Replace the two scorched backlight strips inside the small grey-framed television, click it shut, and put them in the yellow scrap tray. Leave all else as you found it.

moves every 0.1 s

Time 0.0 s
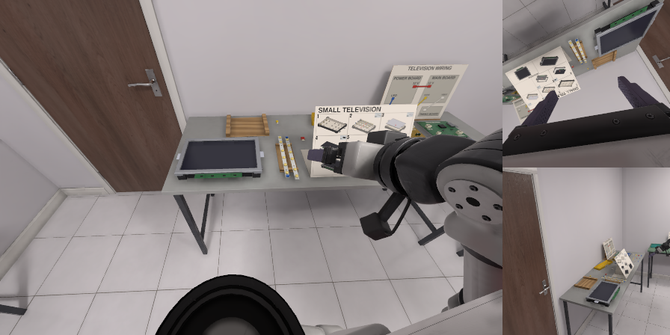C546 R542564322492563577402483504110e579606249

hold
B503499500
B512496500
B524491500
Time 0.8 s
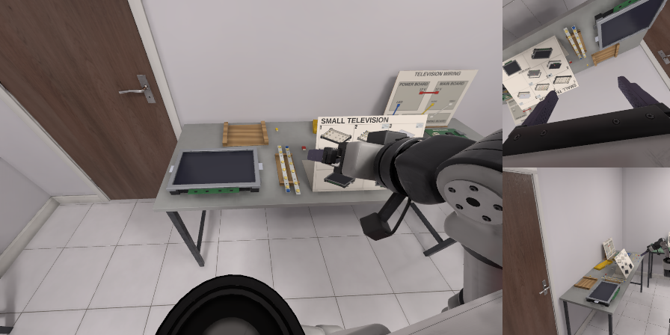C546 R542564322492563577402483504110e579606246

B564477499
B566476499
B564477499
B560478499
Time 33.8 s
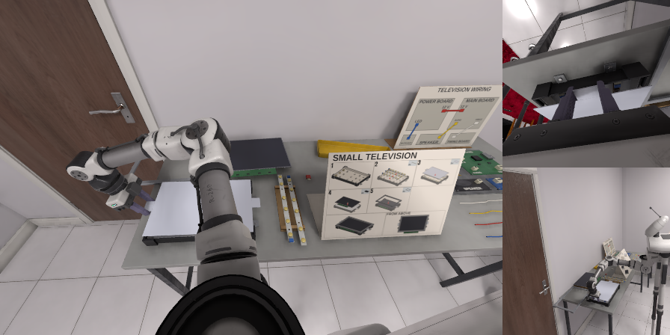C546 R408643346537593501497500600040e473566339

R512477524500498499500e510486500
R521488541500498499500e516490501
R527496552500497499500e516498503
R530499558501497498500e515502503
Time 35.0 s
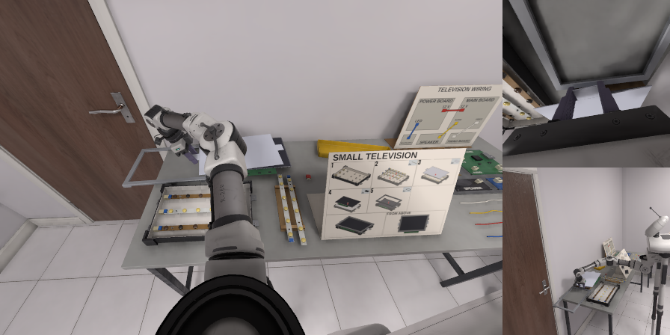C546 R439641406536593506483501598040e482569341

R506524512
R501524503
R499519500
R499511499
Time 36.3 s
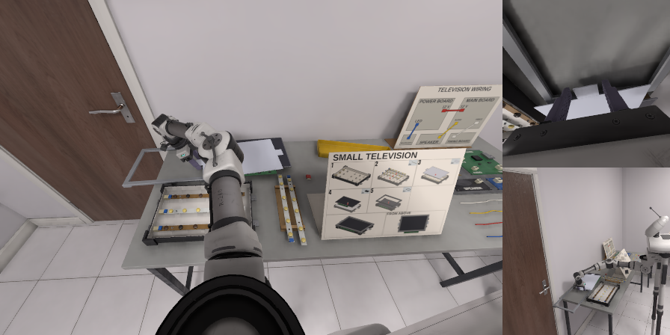C546 R440650408537593506483500599057e480576341

R498494500
R494485499
R492474498e494484499
R492466498
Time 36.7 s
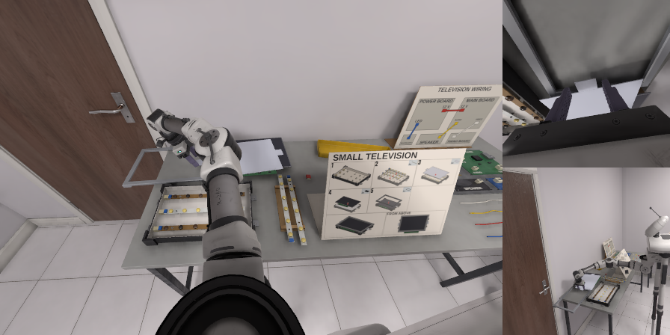C546 R438643408537593507483500598057e478574341

R496462495500500500480
R501463487500501500500
R509474476500502500500
R516491466500503500500e537480501
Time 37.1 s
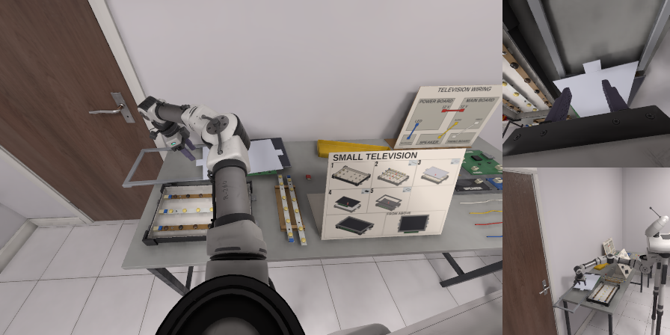C546 R439630401537593507484499599051e484564341

R520505460499504500500e540484499
R521510458499505500500e537487498
R521511457499505500500e537490496
R521511457499504500500e534493496
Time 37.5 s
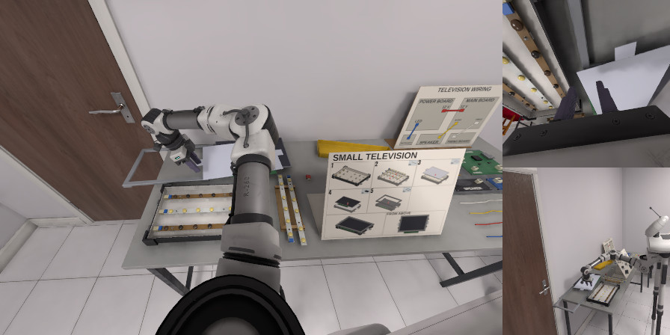C546 R447634384537593505490499599037e500558340

R521511457499504500500e532494495
R521510458499504500500e529493494
R519509462499504500500e525495494
R514508470499504500500e519497495
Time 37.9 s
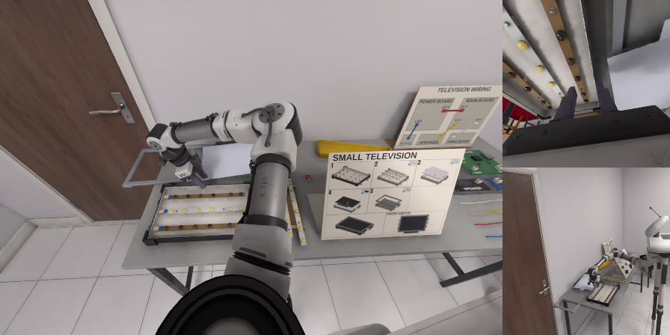C546 R455638368538593503495499600037e512556337

R509505481
R504503491
hold
hold
hold
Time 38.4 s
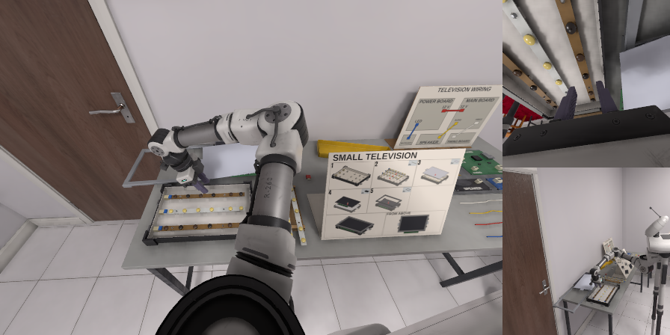C546 R456639365538593502496500600037e515555336

R503508500
R506516500
R509523500
R509523500
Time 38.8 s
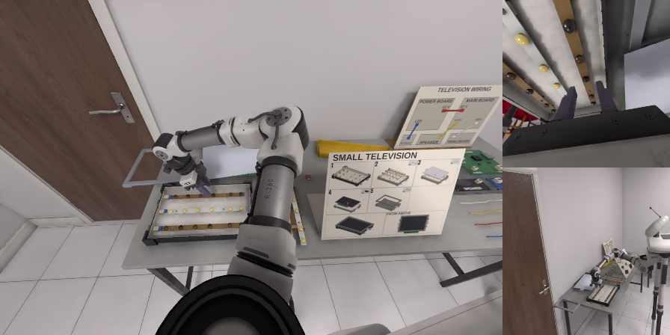C546 R458644365538593501496500600037e516558337

R508519500e505506500
R506514500
R504510501
R503509500
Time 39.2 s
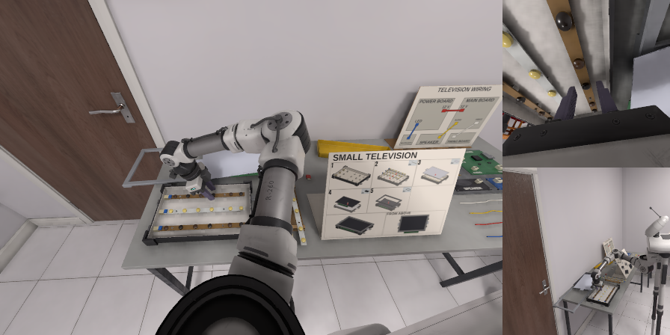C546 R461650365538593501496500600037e517561337

R502505500
R501502500
hold
R500500500500500500464
hold
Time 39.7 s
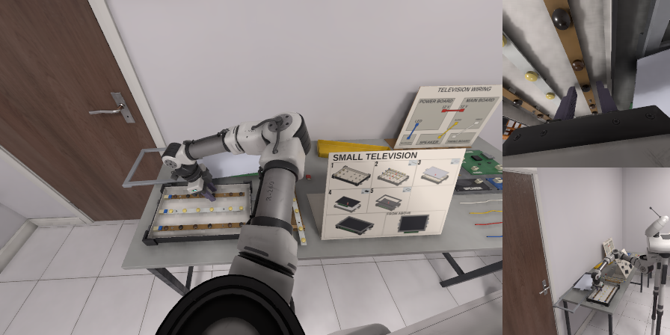C546 R461652365538593501496500600037e517562337

hold
hold
hold
hold
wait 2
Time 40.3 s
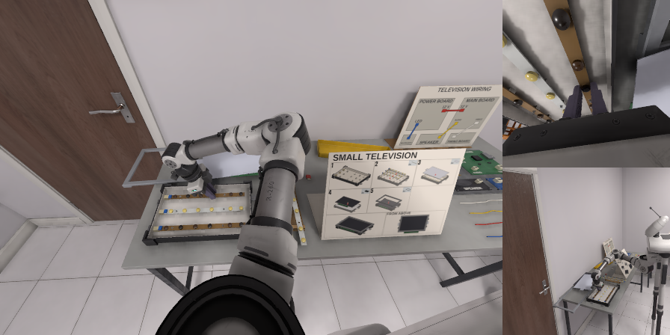C546 R461652365538593501496500600017e517562337

R500494500
R500487500
R500477500
R502472500500499500500e506482494
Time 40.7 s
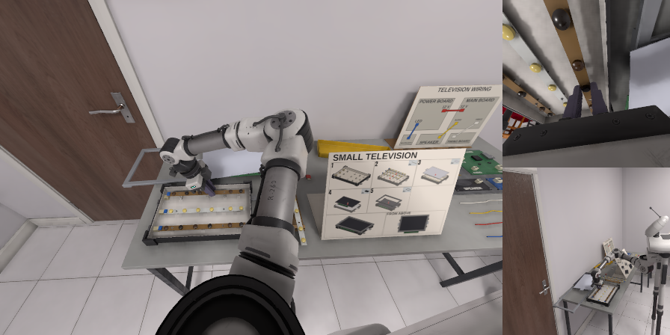C546 R461645365538593502496500600017e518559336

R512472497500491500500e516477489
R524477493499481500500e529480484
R536487490499472500500e548494479
R543496488499466500500e556499473
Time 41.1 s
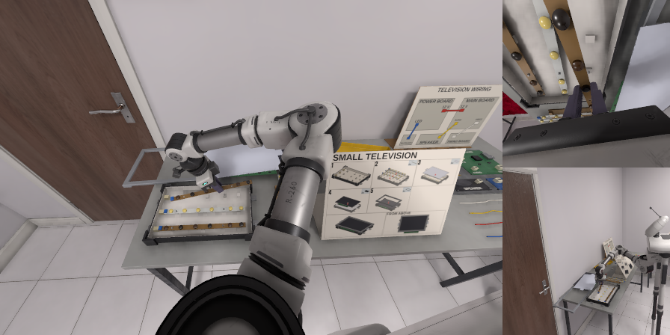C546 R472638362535593512468500595017e529553331

R546501486500463500500e558498466
R545501485500462500500e561505459
R544501485500462500500e560506452
R544501485499462500500
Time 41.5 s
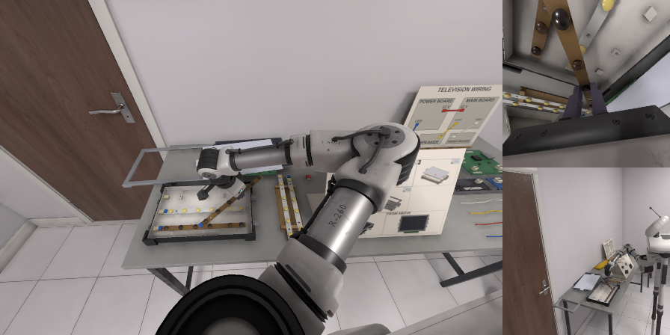C546 R490638356524593529424500565017e553554314

R544501484500462500500
R543501483500463500500
R542501482500463500500e543502420
R540503482499464500500e537512419
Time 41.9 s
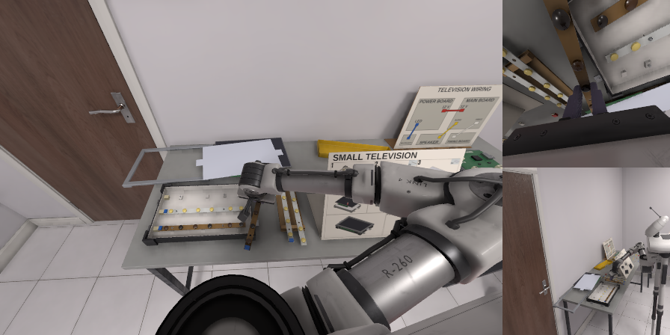C546 R508638349507593537402500518017e573552285

R530514486500472500500e525519441
R519527492500483500500
R507534497
R502533499499498500500
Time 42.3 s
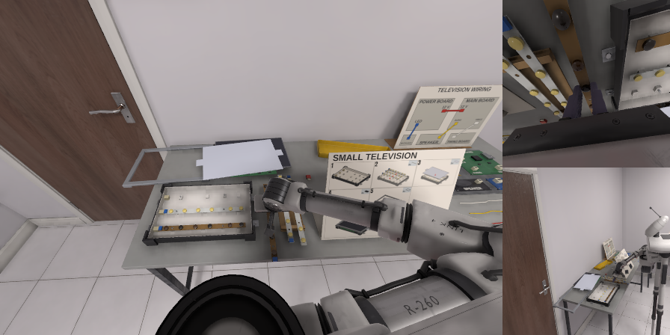C546 R514649346499593538400500497017e580561270

R500524499
R500516499
hold
R500502500
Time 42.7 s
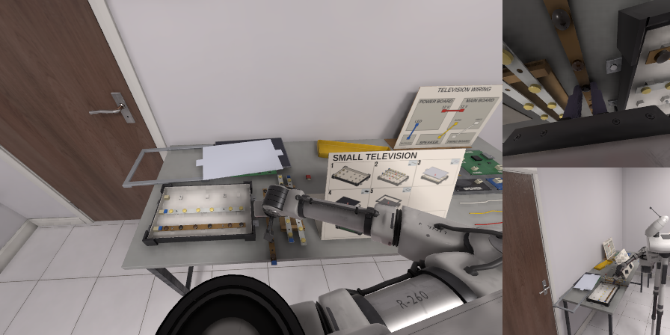C546 R514655345499593537400500497017e580566272

hold
hold
R500500500500499500515
hold
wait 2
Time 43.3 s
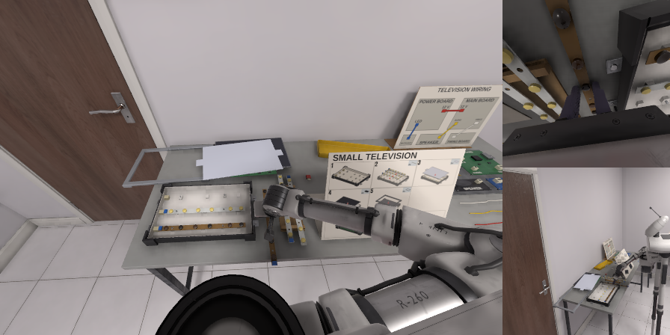C546 R514655345498593537400500496031e580566272

hold
hold
R501494500
R501482498
R503470498501501500494
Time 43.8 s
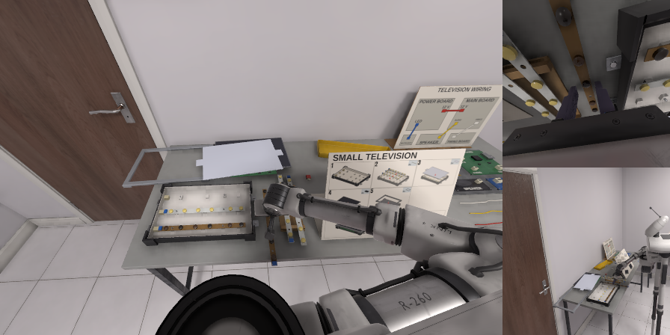C546 R515652345498593537400500496032e580564270

R507464499
R518470504500501500500
R531483512499501500500
R536496516500502500500
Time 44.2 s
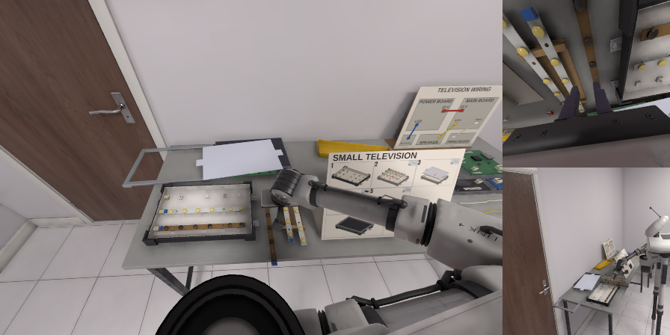C546 R522640347499593538400500497026e579554263

R532502514500502500500
R520503508
R510501504
hold
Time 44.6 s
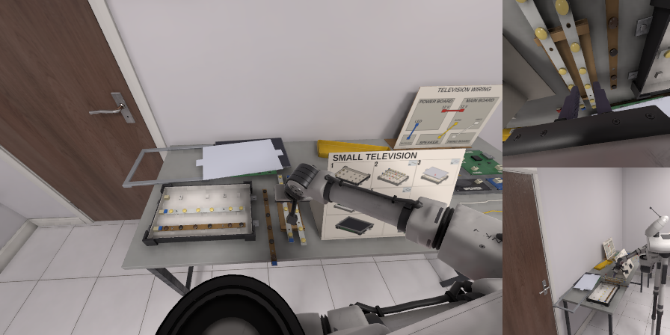C546 R531641351500593537400500499026e580555260

hold
hold
R499509504
R499517507
R499520508
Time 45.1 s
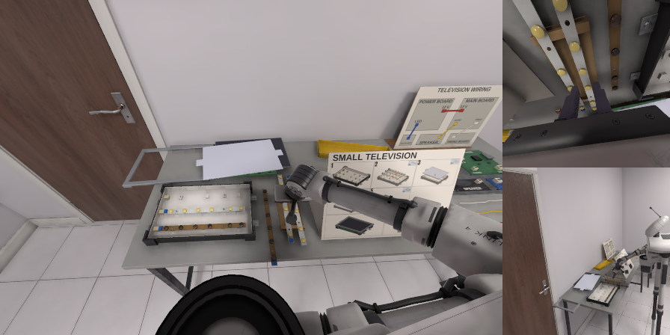C546 R531644352500593537400500499026e580557262

R499517507
R500514506
R500512505
R500510504
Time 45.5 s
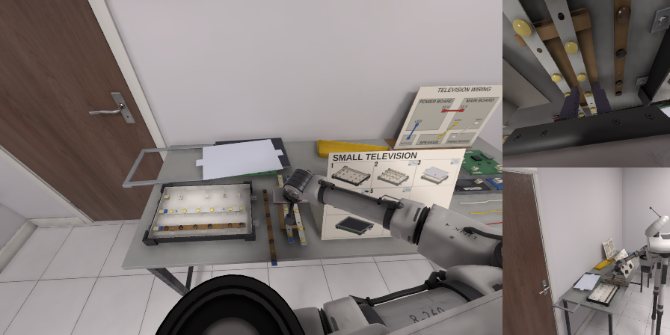C546 R531650355500593537400500499026e581562266

R500509503
R500505502
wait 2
R500500500500500500474
hold
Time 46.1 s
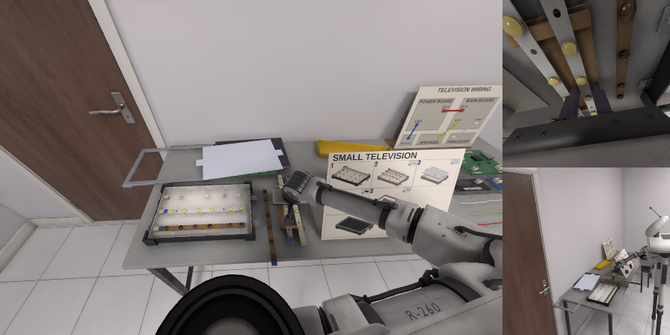C546 R531653356500593538400500499026e581564267

hold
hold
hold
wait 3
R500492493
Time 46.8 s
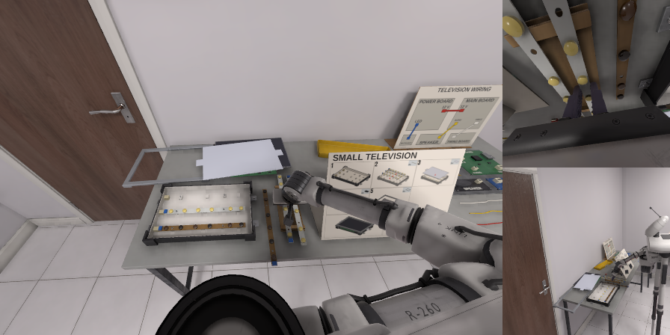C546 R531653356500593537400500499017e581564267

R499482487
R496468488500503500500
R488463495500508500500
R468473505500519500500e494499530
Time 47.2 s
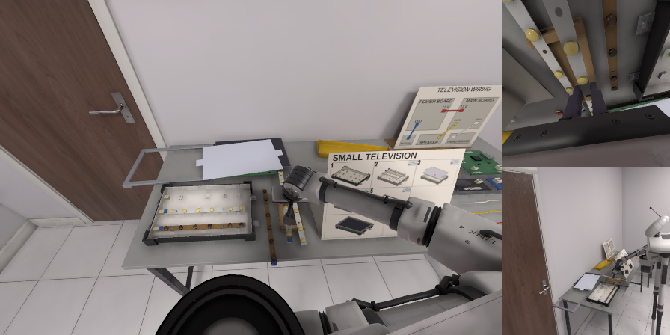C546 R528642352501593538400500504017e580557263

R448489512500531500500e487516568
R435499514500538500500e472517594
R433500513500540499500
R433500511500540499500
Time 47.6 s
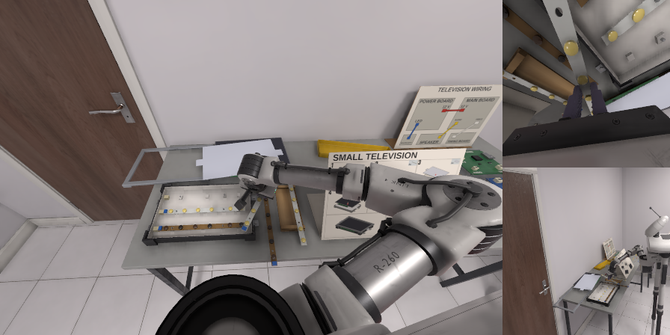C546 R505639356519593532413500550017e570561295

R432500511500540500500e434505585
R432500511501540500500e428502573
R432499511501539500500e425507561
R431499510501539500500e425514550
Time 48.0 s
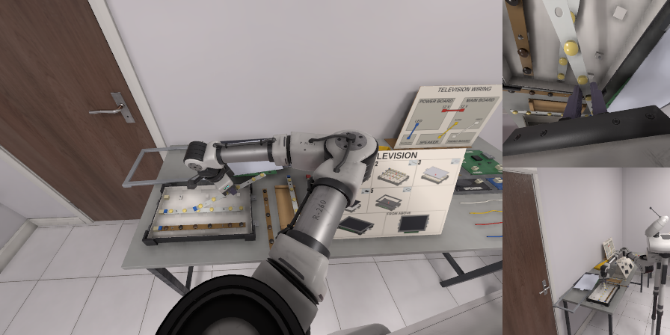C546 R478639361533593518453500588017e543564326

R434501509500538500500e428516539
R448508507501530500500e443517526
R465516505501520501500e462518515
R483523502501510501500e481515507
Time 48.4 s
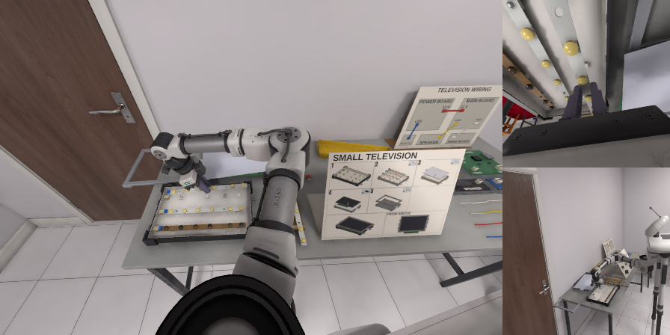C546 R457642364538592502493500600017e519571338

R494524501
R500517500
hold
hold
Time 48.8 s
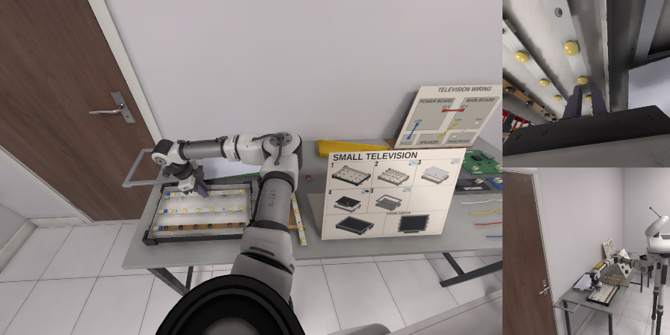C546 R455648365537593502497500600017e517575339

hold
R501502500
R501504500
R501505500
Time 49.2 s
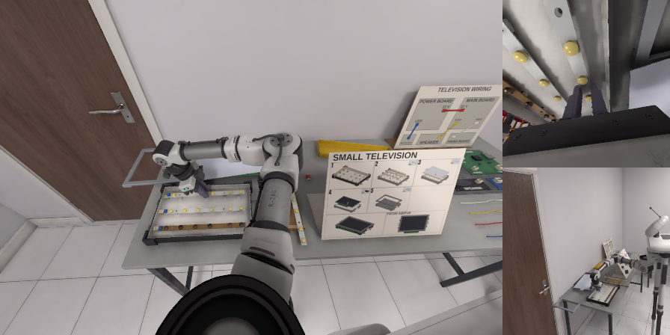C546 R455649365537593502496500600017e517575339

R501505500
R500505500
R500505500
R500505500
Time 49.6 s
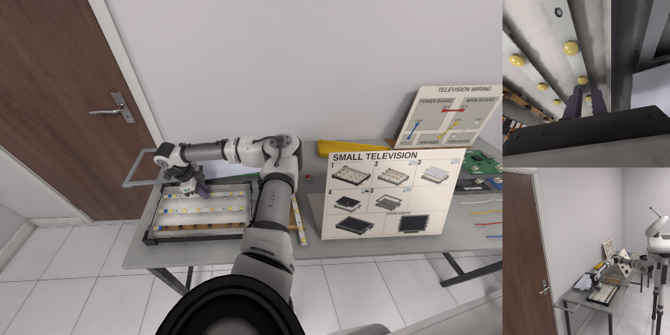C546 R455651365537593502496500600017e517576339

R500506500
R500504500
R500502500
hold
hold
R500500500
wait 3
R500500500500500500513
hold
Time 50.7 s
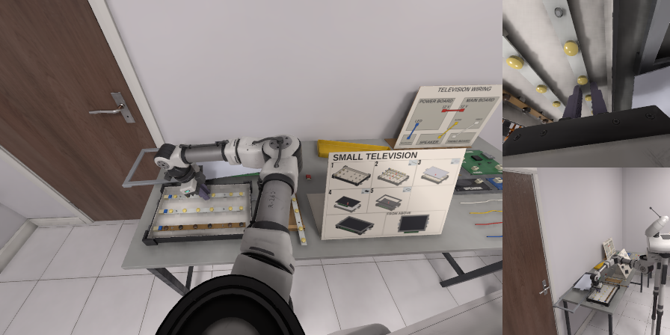C546 R455652365537593502496500600017e517577339

hold
hold
hold
hold
R500496500
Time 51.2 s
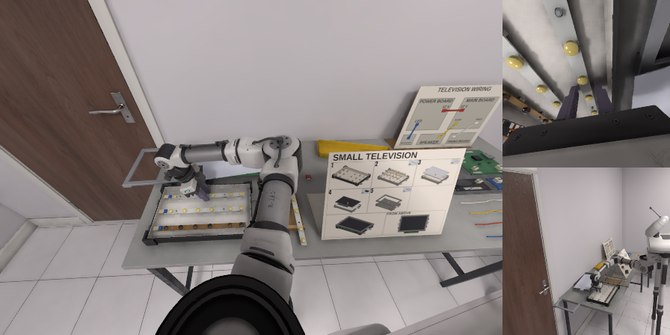C546 R455652365537593502496500600030e517577339

R498485500
R498474498500500501506
R498465494500500503500
R502467486499500509500e525484491
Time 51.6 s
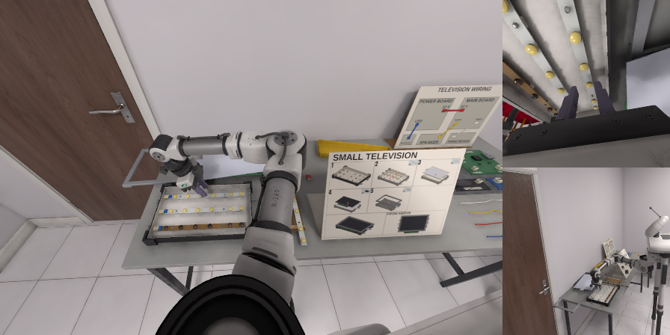C546 R455641363534594502496499600036e519573338

R508479474498500518500
R515492463498501525500
R517500457498501529500
R517501456498500530500
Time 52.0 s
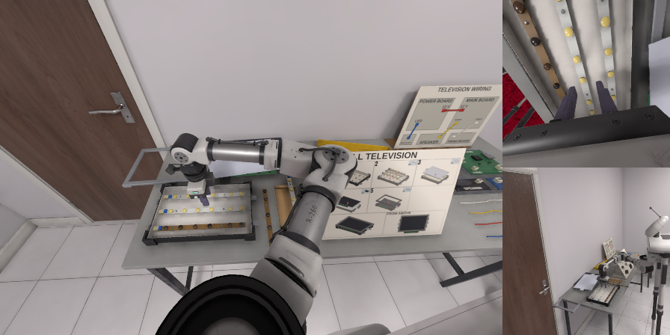C546 R460638348501600500497500600036e542576327

R516502456498500530500e571542438
R515501459498500528500e560542433
R512500467498500523500e543535440
R508499478499500516500e526527455
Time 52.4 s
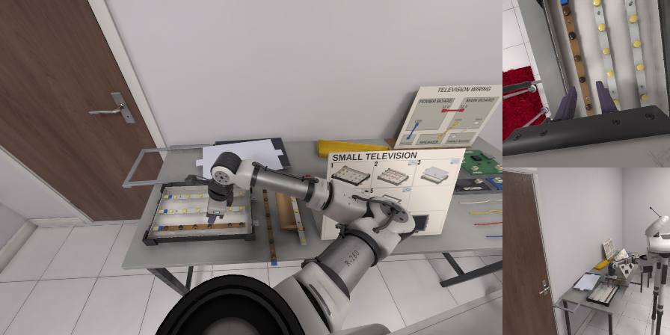C546 R466638334466594499497500600036e567592302

R503500489499500508500
hold
hold
hold
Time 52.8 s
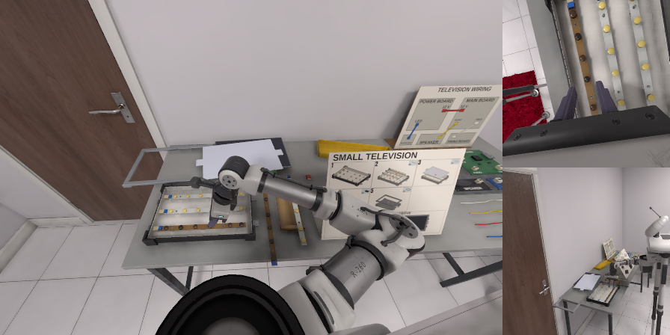C546 R466638332462593499497500600036e570596296

R497508500
R494516500
R492523500
R492523501
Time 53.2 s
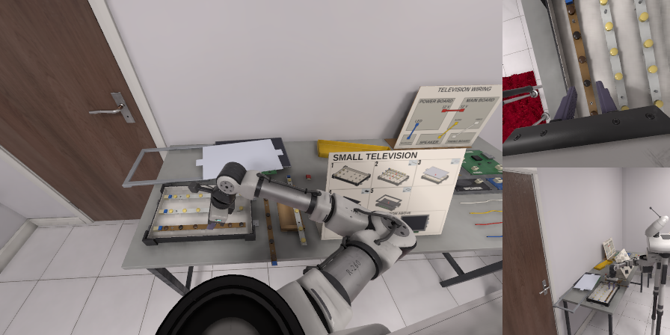C546 R464645332462593499497500600036e568599297

R493519500
R495514500
R497511500
R497509500
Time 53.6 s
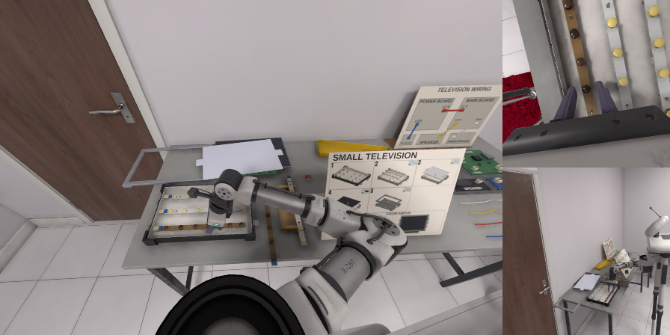C546 R462650332462593499497500600036e567602298

hold
R499502500
hold
R500500500500500500464
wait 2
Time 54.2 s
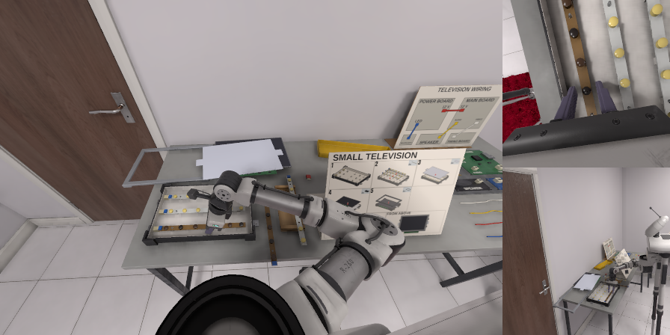C546 R461651332462593499497500600028e566603299

hold
hold
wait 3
R500494500
R500488500
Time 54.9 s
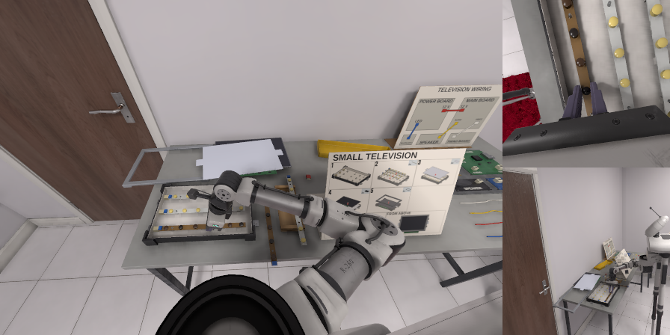C546 R461651332462593499497500600017e566603299

R500479500
R502473501500501500500e502484504
R512472504500507500500
R525477508500515500500
